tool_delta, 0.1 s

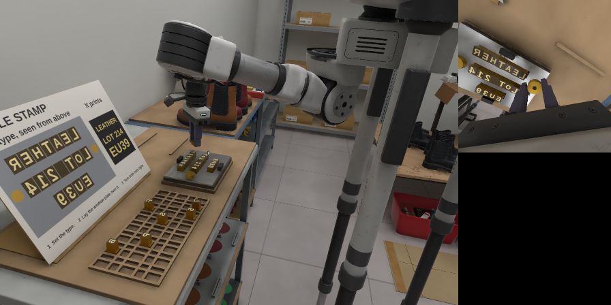R -84 419 992, 0 100 0, -47 0 88, 27. Base. Camera 502, 3 42 91, 100 -6 0

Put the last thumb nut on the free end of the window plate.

R471480506501499476488 B500500500
